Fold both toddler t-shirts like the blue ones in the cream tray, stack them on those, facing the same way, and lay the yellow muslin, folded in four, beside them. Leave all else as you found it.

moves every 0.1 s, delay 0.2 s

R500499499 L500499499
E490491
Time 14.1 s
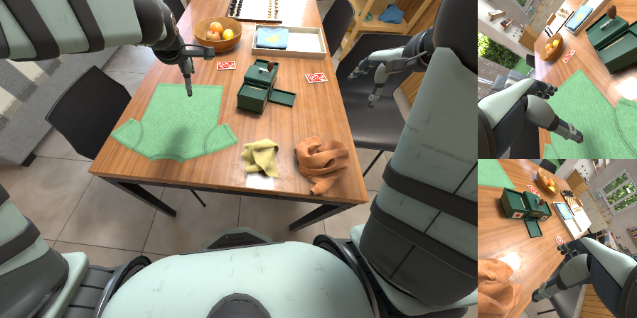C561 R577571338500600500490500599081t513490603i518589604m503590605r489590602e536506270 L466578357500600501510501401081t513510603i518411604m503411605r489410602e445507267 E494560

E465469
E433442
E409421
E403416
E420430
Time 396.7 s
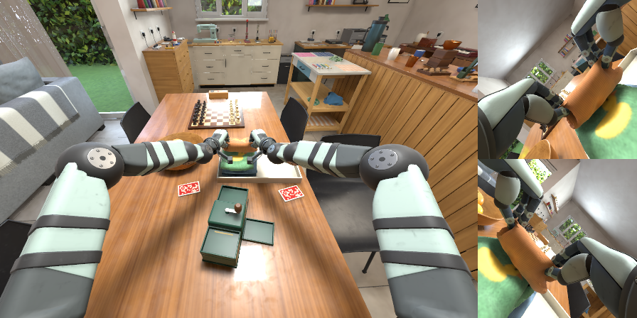C543 R516614397480581554478442579002t513528604i518542605m504543607r489540603e568555300 L487614397520581555479558421002t514471604i518456606m503457608r489462602e435554300 E500542

R501509486494500498500 L500509486494501502500
R501509486494500498500 L500509486494500502500
R500509487494499498500 L500508486494500502500
R500509487494499498500 L500509486494501502500
R500508487494499498500e502501500 L500508487494501501500
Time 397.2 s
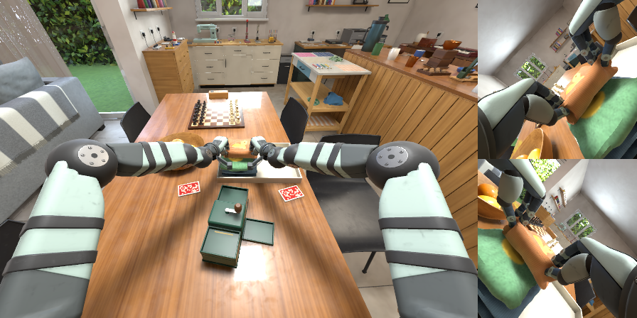C543 R516619391482587546476451584002t513527604i518542605m504543607r489540603e569553299 L487619390518587546477549416002t514471604i518456606m503457607r489462602e435552299 E500542

R500507488495500498500 L500507489495500501500
R500506491496500499500 L500505491496500501500
R500503494497500499500 L500504493497500501500
R500501496
hold
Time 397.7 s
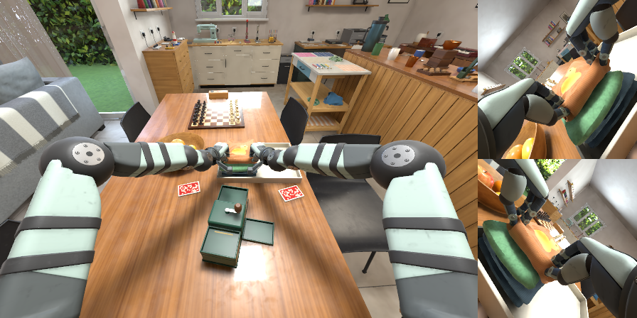C543 R516623386484591538474459587002t513527604i518541605m504542607r489540603e570552299 L487623385516591539475542412002t514471604i518456606m503457607r489462602e434550299 E500542

hold
hold
hold
hold
L499500499
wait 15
L500500498
hold
hold
L500499499
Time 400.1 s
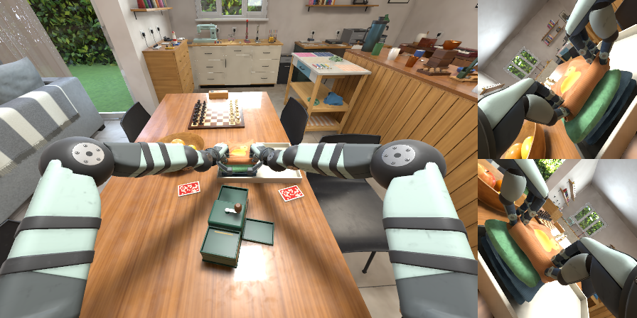C543 R516623385484591538474459587002t513527604i518541605m504542607r489540603e570552299 L487623385516591538475541412002t514471604i518457606m503457607r489462602e434550299 E500542

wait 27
R499500497499500500500 L499500498499500500500
R499501496 L498500496
R498501494499500500500 L498500494498500501500e496502500
R498501493498500500500 L498501493e496502500
R498500493 L497501493498500501500
R498501494498499500500 L497500495
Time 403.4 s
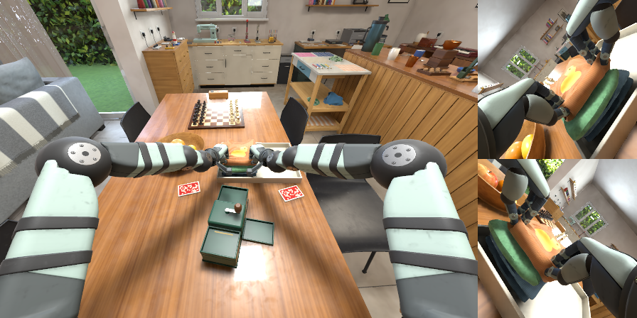C543 R515624383484592536474461588002t513527604i518541605m504542607r489540603e570551299 L486624383515592536475539411002t514471604i518457606m503457607r489462602e433550298 E500542

R498501495 L498500496499500500500
L499501496499500500500
hold
R500499498
hold
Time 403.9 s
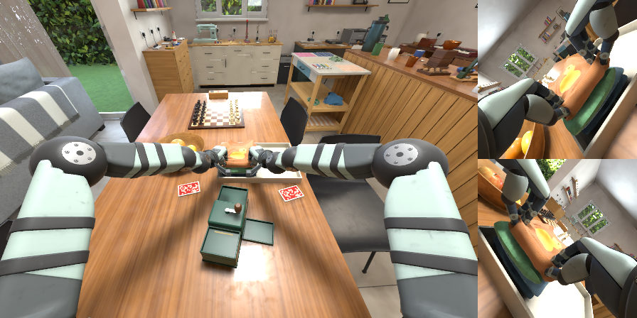C543 R514624382484592534474462589002t513527604i518541605m504542607r489540603e570551299 L485624381515593534475537411002t514471604i518457606m503457607r489462602e432550298 E500542

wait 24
R500498499t504534483i497480489m500489493r500501500 L500498499t504468483i497522489m501513492r500498501
R500497499499501499500t502517493i499496497m499502498r499510501 L500497498t501485494i499506497m500499497r500493501
R500496498t500496499i500517501m499515499r499518501 L500495498t499506500i500487500m500484498r498481501
R500495498t500487500i500521500m499517499r500524500 L499494498499500500500t499514500i499480499m500482499r500476500
R501494498t499483501i499519499m500515499r501516499 L499493498t499518500i499480498m500484498r500480500
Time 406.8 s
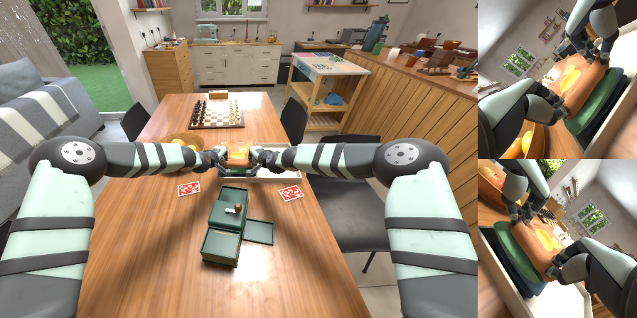C543 R514623381485593534474463589005t513529603i518546606m504547606r489548604e569550298 L485624381515593534475537411005t514471604i518453606m503453606r489455603e432549298 E500542

R500494498i499513499m500512500 L500494498t499513500m500489499r501490499
R500495499499500499500t500495500i500505500m500506500 L500495498t500505501i500495500m500495500r501496499
R500495499i500501500 L500495499t500500501i501500501
Rt500501500 L500496499499500500500r500499500
R500497498 L500497498t500499500
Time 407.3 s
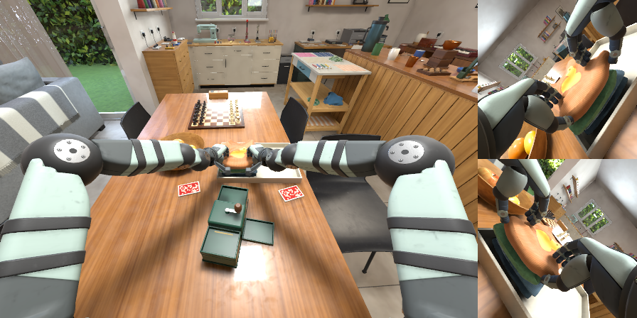C543 R515621381485593533474464590038t513514604i518565605m503564605r490564603e569548298 L485621381515593533475536410039t513487605i517435605m503435605r490436602e431547297 E500542

Li500501500
hold
hold
R500493499 L500492499
R501486499 L499485499
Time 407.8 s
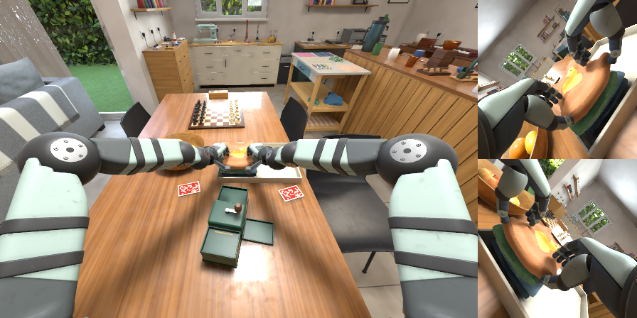C543 R515620381485593533474465590037t513514604i517564605m503564605r490564603e569548297 L485620381515593533475536410037t513486605i518436606m503435606r489435602e431547297 E500542

R502479497 L498479498501500501500
R503476496 L497477496
R504476495 L496477496
R506479495501500501500 L495480496
R509482495501501501500 L492482495501499500500
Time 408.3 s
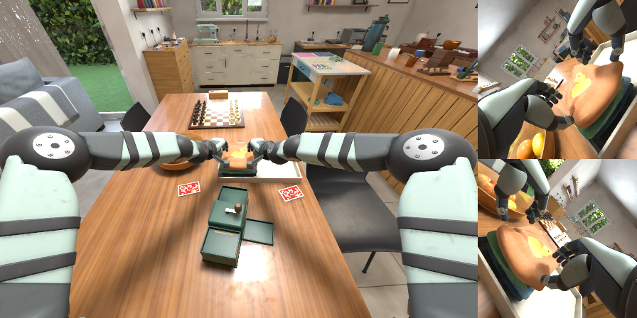C543 R516612380485593533474464590037t513514604i517564605m503564605r490564603e571542294 L484611380514593534475536410037t513486605i518436606m503435606r489435602e430541293 E500542

R512483493 L489482493
R514483491501502500500 L485483491501498499500
R516484490502502500500e516495490 L483484490501498499500
R520485490502502500500 L480485489501498500500
R523486489501503500500 L478486488502497500500
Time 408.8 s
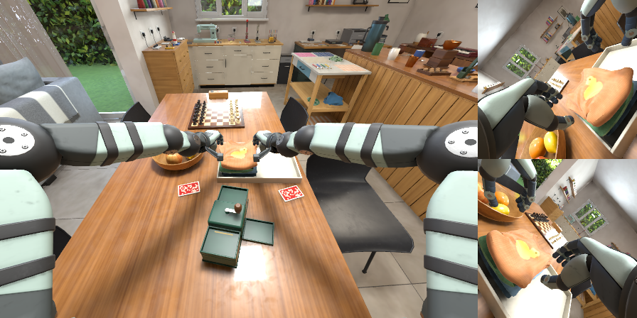C543 R521602377485593535476463590037t513514604i517564605m503564605r490564603e578537288 L478602377514593535477538410037t513486605i518436606m503435606r489435602e424535287 E500542

R525488487501503501500 L476488487502497499500
R526489486502503501500 L474489486502497499500
R526492487502503500500 L474492486502497500500
R525494487502503500500 L475494487502497500500e479501486
R521497489 L479497489501498500500e482503489
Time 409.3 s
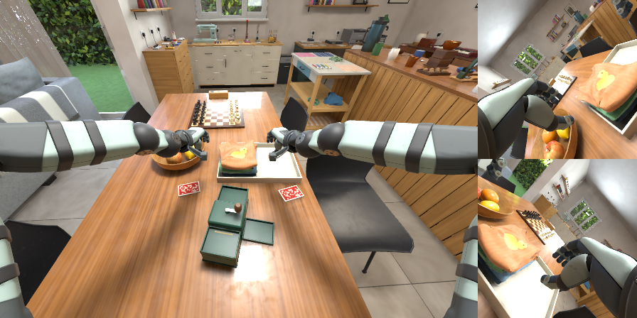C543 R536596371486591539481459589037t513514604i517564605m503564605r490564603e589534280 L464595370513591539482541411037t513486605i518436606m503435606r489435602e414532278 E500542

R516498492501502500500 L485498492501498500500e487503492
R508498496 L492498496e494501496
L497499498
hold
R500500499
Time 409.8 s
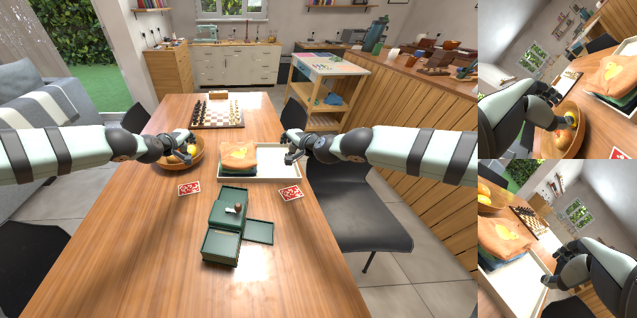C543 R542595368487590541484458589037t513514604i517564605m503564605r490564603e594534275 L457594367512590541485543411037t513486605i518436606m503435606r489435602e408532274 E500542

hold
hold
B498500500
B492500501
B482499501
B472499502
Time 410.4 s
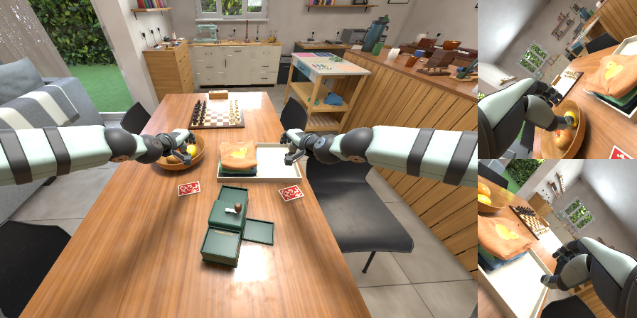C543 R542595367487591540484458589037t513514604i517564605m503564605r490564603e594534274 L457595367512591541485542411037t513486605i518436606m503435606r489435602e408532273 E500542

B463498503
B455498504
B449498504
B443498504
B438497505
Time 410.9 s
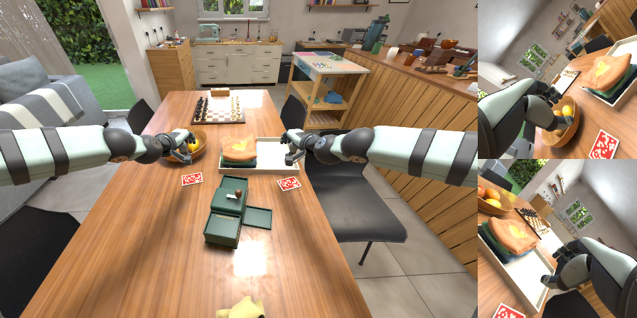C543 R542595367487591541484458589037t513514604i517564605m503564605r490564603e594534272 L457594367512590541485543411037t513486605i518436606m503435606r489435602e407532270 E500542

B434497505
B431497505
B430497505
B429497505
B431497505
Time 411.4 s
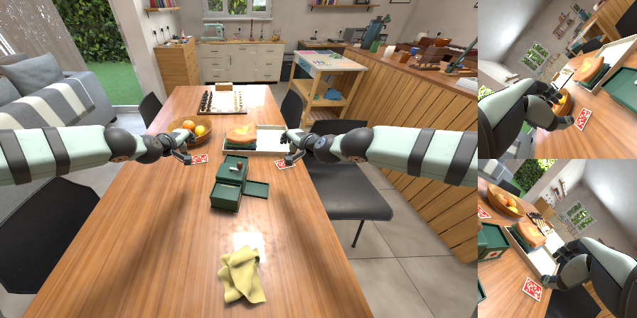C543 R542595367487591540484458589037t513514604i517564605m503564605r490564603e594534275 L457594367512590541485543411037t513486605i518436606m503435606r489435602e408532274 E500542

B434497505
B438497505
B444497505
B451498504
B458498503
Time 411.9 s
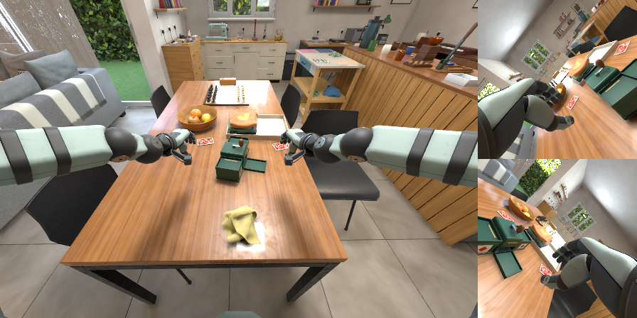C543 R542595368487591541484458589037t513514604i517564605m503564605r490564603e594534274 L457594368512590541485543411037t513486605i518436606m503435606r489435602e408532272 E500542

B465499502
B474499502
B483499502
hold
hold
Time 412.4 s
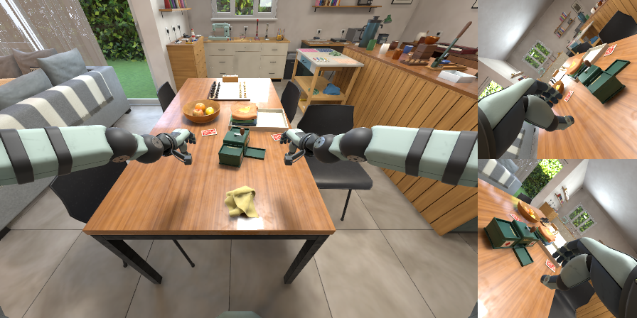C543 R542595368487591541484458589037t513514604i517564605m503564605r490564603e594534276 L457594368512590541485543411037t513486605i518436606m503435606r489435602e408533275 E500542

hold
hold
hold
hold
hold
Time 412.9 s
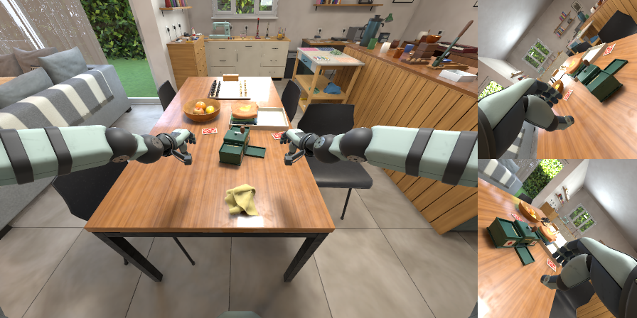C543 R542595367487591540484458589037t513514604i517564605m503564605r490564603e594534275 L457595367512590541485542411037t513486605i518436606m503435606r489435602e408532274 E500542

hold
hold
hold
R498501494499498499500t500501500i500499500m500499500r500498500 L504501498499503501500t500498500i500502500m500502500r500501500
R496504489498496499500t500505500i500496500m500495500r500494500 L508503497498506501500r500504500
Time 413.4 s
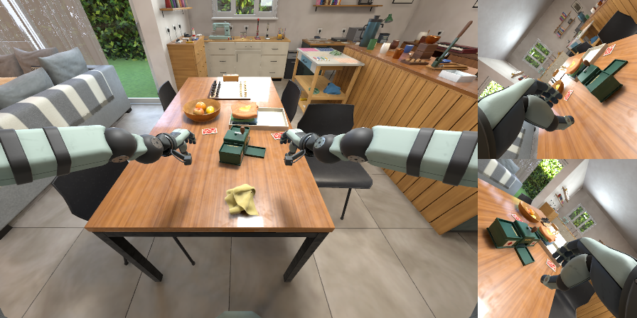C543 R542595368487591540484458589037t513514604i517564605m503564605r490564603e594534275 L457595367512590541485542411037t513486605i518436606m503435606r489435602e408532274 E500542

R494507485496494498500 L512506498496510502500t501490498i500506499m500503499
R492509483495493498500t500505500i500496500m500495500 L515508498495512502500t500499500i500502500m500502500r500501500
R491510483495492497500i500499500m500499500 L516509498495513502500t500497500i500502500m500502500r500502500
R491511482495492497500t501513497i500493499m500496499 L516509497495514503500t501488497i499507498m500505499r500501500
R491511483495492497500t500501500i500498500m500499500 L516509497496514503500t499500500i500501500m500501500
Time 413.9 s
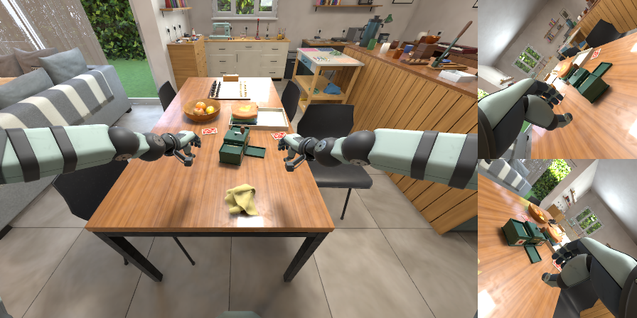C543 R539599361487593533474464590028t513519604i517560605m503559605r490558603e595534274 L463598366515593533470536412029t513480604i518440605m503438605r489438602e409534277 E500542

R491511483495492497500t500507498i500496499m500497499 L516510497496513503500i500499500m500501500
R491512484496493497500t499495501i500501500m500501500 L516510497496513503500
R490512484496493497500i500501501 L516510497496514503500
R490512486496493497500 L516510498497514503500t500501500
R490512487496493497500 L516511498497513504500
